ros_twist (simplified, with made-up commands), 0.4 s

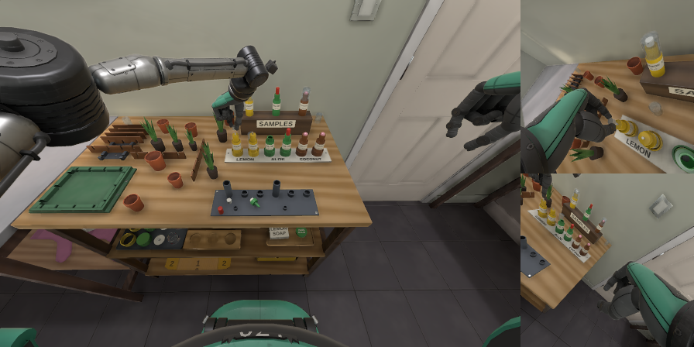R 391 -370 272, 0 0 -100, 98 18 0, 10, tips 15 29 125, 15 65 125, 6 43 74, -10 40 66, -21 39 59. L 640 89 135, -1 0 -100, -62 -78 1, 2, tips 15 -35 125, 16 -59 126, 7 -44 66, -10 -41 59, -21 -41 54. Base. Head 0 42. Camera 132 0 464, 66 0 -75, 0 -100 0

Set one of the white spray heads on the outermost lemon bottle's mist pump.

right_twist: {linear: {x: 0.000, y: 0.000, z: 0.000}, angular: {x: 0.00, y: 0.00, z: 0.00}}
right_gripper: {position: 0.010}
right_thumb: {thumb_x: 0.000, thumb_y: 0.000, thumb_z: 0.000}
right_index: {index_x: 0.000, index_y: 0.000, index_z: 0.000}
right_middle: {middle_x: 0.000, middle_y: 0.000, middle_z: 0.000}
right_ring: {ring_x: 0.000, ring_y: 0.000, ring_z: 0.000}
right_little: {little_x: 0.000, little_y: 0.000, little_z: 0.000}
left_twist: {linear: {x: -0.001, y: -0.002, z: -0.009}, angular: {x: 0.02, y: 0.01, z: 0.00}}
left_gripper: {position: 0.000}
left_thumb: {thumb_x: 0.000, thumb_y: 0.000, thumb_z: 0.000}
left_index: {index_x: 0.000, index_y: 0.000, index_z: 0.000}
left_middle: {middle_x: 0.000, middle_y: 0.000, middle_z: 0.000}
left_ring: {ring_x: 0.000, ring_y: 0.000, ring_z: 0.000}
left_little: {little_x: 0.000, little_y: 0.000, little_z: 0.000}
cmd_vel: {linear: {x: 0.000, y: 0.000}, angular: {z: 0.000}}
head: {pan: 0.00, tilt: 0.00}
